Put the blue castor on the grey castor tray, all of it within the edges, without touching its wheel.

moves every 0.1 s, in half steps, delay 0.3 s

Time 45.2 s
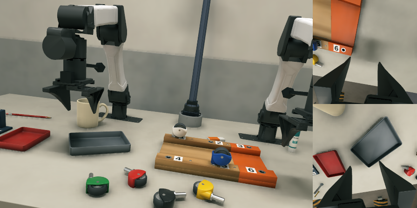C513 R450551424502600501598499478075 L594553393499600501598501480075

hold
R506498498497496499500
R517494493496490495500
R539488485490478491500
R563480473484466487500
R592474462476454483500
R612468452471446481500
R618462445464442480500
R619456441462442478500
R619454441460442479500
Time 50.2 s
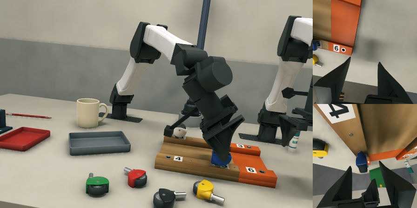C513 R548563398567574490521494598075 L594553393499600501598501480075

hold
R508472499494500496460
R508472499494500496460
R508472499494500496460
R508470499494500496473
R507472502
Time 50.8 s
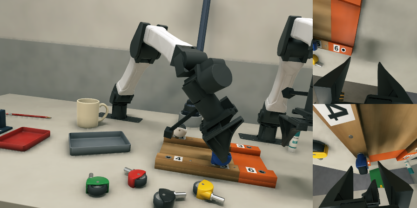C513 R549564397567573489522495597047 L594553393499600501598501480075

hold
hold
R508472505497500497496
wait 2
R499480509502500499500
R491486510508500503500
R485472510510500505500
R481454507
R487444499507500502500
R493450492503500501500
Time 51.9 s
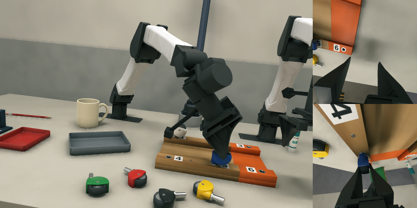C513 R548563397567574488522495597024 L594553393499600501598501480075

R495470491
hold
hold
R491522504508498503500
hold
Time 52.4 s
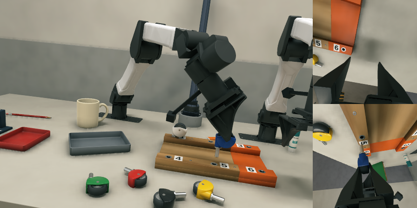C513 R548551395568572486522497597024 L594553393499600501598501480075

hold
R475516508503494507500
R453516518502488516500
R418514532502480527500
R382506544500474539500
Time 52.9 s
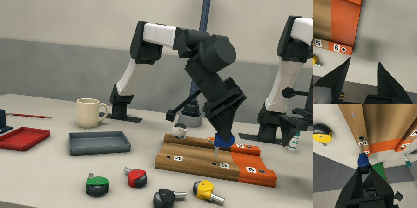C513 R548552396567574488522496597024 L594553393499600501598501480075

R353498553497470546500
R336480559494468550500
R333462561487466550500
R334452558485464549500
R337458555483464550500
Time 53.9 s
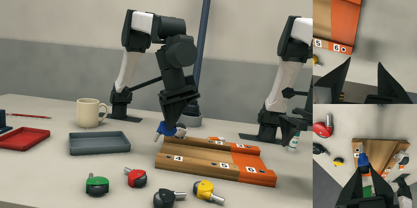C513 R507553411531595499495503600024 L594553393499600501598501480075

R340504541484466553500
R349506535484466551500
R363514530482470548500
R382520529484474543500
R411522524489480532500
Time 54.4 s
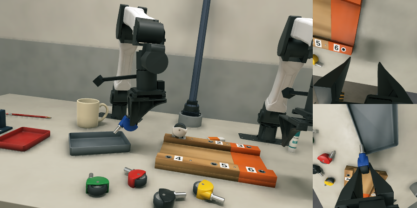C513 R481557422503600501479499598024 L594553393499600501598501480075

R438518518492486523500
R461508504
R476498494490494508500
hold
hold
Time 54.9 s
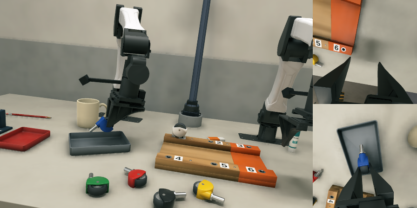C513 R466563430486599501470495595024 L594553393499600501598501480075

hold
hold
R492504490
R496520489491500505500
R498538488490502506500
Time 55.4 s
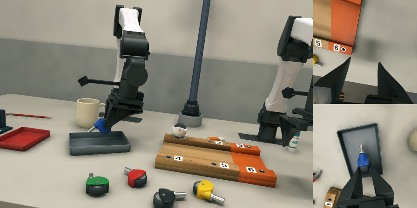C513 R466563430485599500469496595024 L594553393499600501598501480075

R497550493490502508500
R498554494490502508500
R499552496
R499546498494500507500
R499538498496500506500
R497530497498502505500
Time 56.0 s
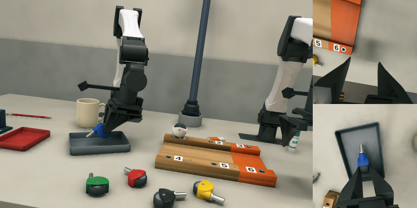C513 R465569430484599497469498595024 L594553393499600501598501480075

R497524497500502504500
hold
hold
R500504500501500502540
R502492499500500500540
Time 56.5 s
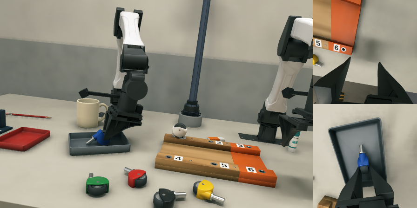C513 R465573430483598496469499595024 L594553393499600501598501480075

R503488501500500500539
R501484502
R501474508502500499500
R501458514503502501500
R504430516
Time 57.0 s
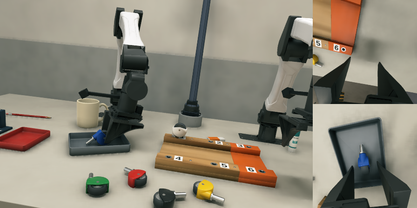C513 R465573430483598496469498595075 L594553393499600501598501480075

R508400514500502500500
R512380508496502500500
R513376506495502498500
R511394502493502498500
R507420502495502498500
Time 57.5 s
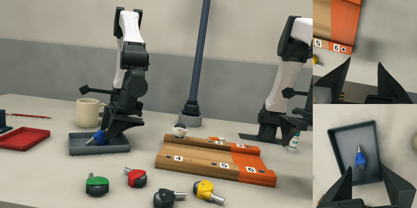C513 R465567432482598498469496595075 L594553393499600501598501480075

R504448505497502499500
R502468506
hold
hold
hold
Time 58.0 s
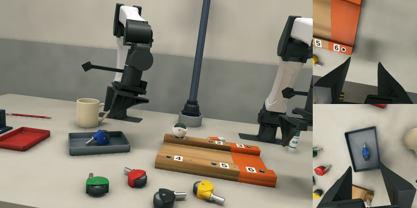C513 R467553430483598494469501595075 L594553393499600501598501480075

hold
hold
hold
hold
hold
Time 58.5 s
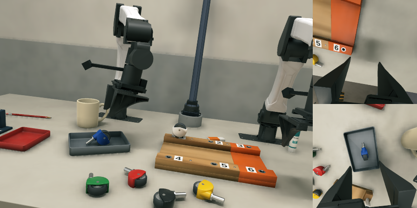C513 R467552431483598495469499595075 L594553393499600501598501480075

hold
hold
hold
hold
hold
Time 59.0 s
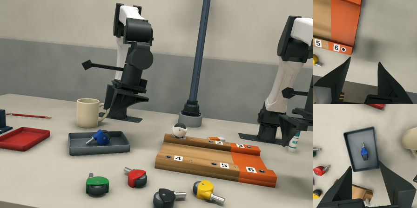C513 R467552431483598495469499595075 L594553393499600501598501480075

done
